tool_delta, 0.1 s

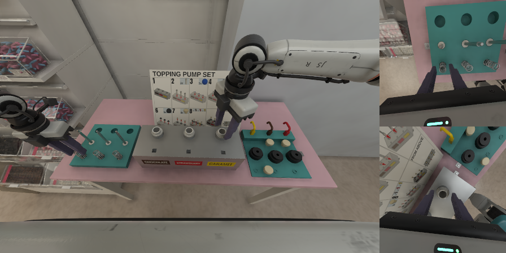R 123 375 279, 0 100 0, 40 0 -92, 56. L -464 471 237, 0 100 0, 100 0 6, 40. Base. Head 0 52. Camera 515, 0 79 61, 100 0 0

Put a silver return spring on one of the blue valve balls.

R500500500500500500500 L500500500500500500476 E500500
